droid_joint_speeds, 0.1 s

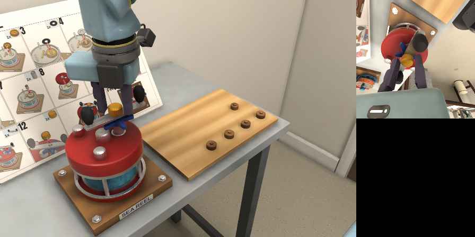R joints -45 35 -15 88 -9 69 -122, 514 315 168, 0 0 -100, -77 -64 0, 33. Torso joints 473. Camera 137 515 449, 62 -52 -59, -65 -76 -1

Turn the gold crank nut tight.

[0.35, 0.01, 0.47, -0.05, -0.31, -0.02, -1.74, 0.54, 0.005]
